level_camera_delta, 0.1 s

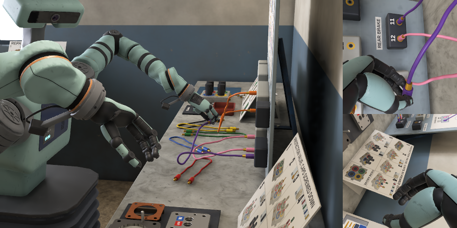R -49 272 691, 53 79 -31, 51 0 86, 27, tips 13 20 105, 18 59 106, 4 59 106. L 131 476 1558, 45 80 39, -70 4 71, 8, tips 12 -29 104, 18 -50 106, 4 -48 106. Base. Camera 659, 0 28 96, 100 2 0

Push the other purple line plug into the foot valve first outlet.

R500500500500500500501t500500500i500501500 L527470479501530500492t502481492i499513495m500507497 B500500500
